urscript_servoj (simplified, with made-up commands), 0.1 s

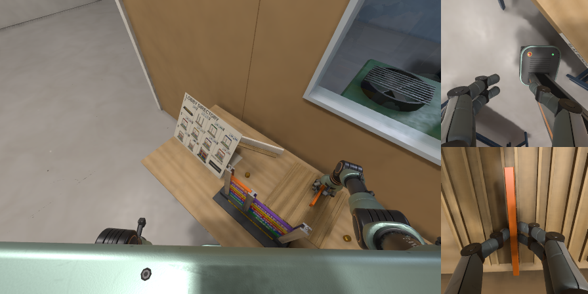R joints 20 26 38 28 -63 -72, 436 -499 38, 0 0 -100, 66 75 0, 10, tips 0 -16 146, 12 12 147, -12 12 147. L joints -52 4 139 1 -87 91, 152 252 200, 0 3 -100, -4 -100 -3, 49, tips 0 34 146, 12 -32 146, -12 -32 146. Torso joints 883. Base. Camera 122 0 902, 55 1 -83, 2 -100 0
right: servoj([0.3438, 0.4607, 0.6597, 0.4921, -1.0924, -1.2591])
right: rq_move(234)
right: set_thumb([0.000, -0.016, 0.146])
right: set_index([0.012, 0.012, 0.147])
right: set_middle([-0.012, 0.012, 0.147])
left: servoj([-0.8990, 0.0711, 2.4220, 0.0130, -1.5247, 1.5853])
left: rq_move(156)
left: set_thumb([0.000, 0.034, 0.146])
left: set_index([0.012, -0.032, 0.146])
left: set_middle([-0.012, -0.032, 0.146])
set_torso([0.883])
set_base([0.000, 0.000, 0.0000])

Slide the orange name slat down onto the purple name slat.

right: servoj([0.2863, 0.4846, 0.7956, 0.5082, -1.1677, -1.2189])
right: rq_move(255)
right: set_thumb([0.000, 0.007, 0.136])
right: set_index([0.012, -0.003, 0.140])
right: set_middle([-0.012, 0.000, 0.141])
left: servoj([-0.9007, 0.0716, 2.4225, 0.0133, -1.5232, 1.5857])
left: rq_move(155)
left: set_index([0.012, -0.033, 0.147])
left: set_middle([-0.012, -0.033, 0.147])
